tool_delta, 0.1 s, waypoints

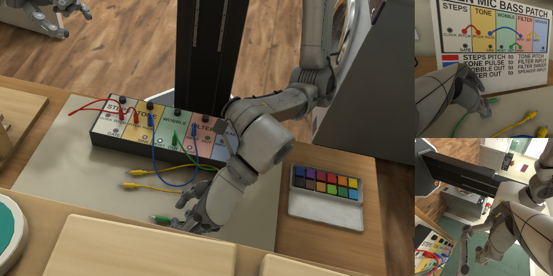R -236 495 685, 84 35 -41, 44 -1 90, 39, tips 13 13 128, 16 89 130, 6 47 80, -11 44 72. L 2 665 333, -64 76 12, 18 0 98, 9, tips 17 -32 122, 18 -69 124, 7 -47 80, -11 -43 71. Base. Camera 1466, 7 78 62, 100 -10 0

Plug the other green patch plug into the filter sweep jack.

R500500500500500500500 L500500500500500500499t500500500i500500500m499500500r500500500 B500500500
